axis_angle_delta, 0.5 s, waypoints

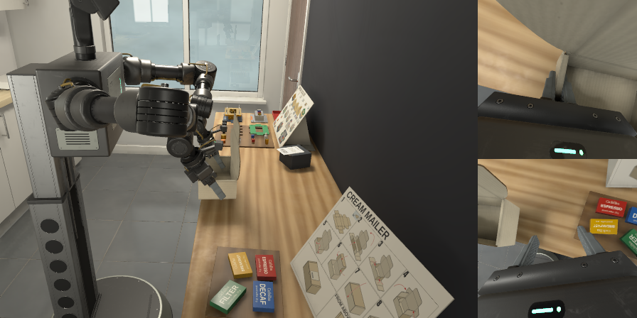R 459 -252 196, 49 18 -85, 34 -94 0, 75. L 509 143 92, 50 0 -87, 0 -100 0, 9. Base. Camera 397 -1235 746, 12 90 -41, 99 -11 4

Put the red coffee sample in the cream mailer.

right position: 1.3 -6.2 -1.0; rotation: 0.02 0.01 1.00 13.0
left position: -0.2 -0.1 0.1; rotation: -0.06 -0.99 0.15 0.1; gripper: 0.0
base: 0.0 0.0 0.0
